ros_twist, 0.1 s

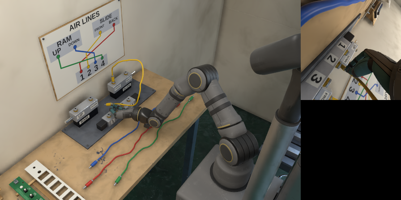R 635 9 928, 92 -35 -16, 36 93 10, 0, tips 11 36 103, 14 42 105, 4 42 104. Base. Camera -116 695 1900, 46 -57 -68, -78 -62 0

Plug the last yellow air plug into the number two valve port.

twist: {linear: {x: 0.000, y: 0.000, z: 0.000}, angular: {x: 0.00, y: 0.00, z: 0.00}}
gripper: {position: 0.000}
thumb: {thumb_x: 0.000, thumb_y: 0.000, thumb_z: 0.000}
index: {index_x: 0.000, index_y: 0.000, index_z: 0.000}
middle: {middle_x: 0.000, middle_y: 0.000, middle_z: 0.000}
cmd_vel: {linear: {x: 0.000, y: 0.000}, angular: {z: 0.00}}
